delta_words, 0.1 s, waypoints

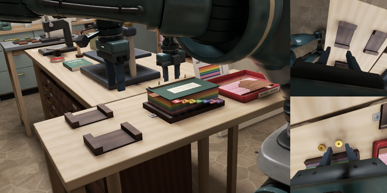R 81 366 1144, 0 100 1, 87 0 49, 42. L -98 238 756, 0 100 0, -51 0 86, 50. Base. Camera 423, -3 35 94, 100 8 0

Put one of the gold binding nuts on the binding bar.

R right 1 down 33 near 1 ccw 1 L right 0 tipaway 0 B500500499
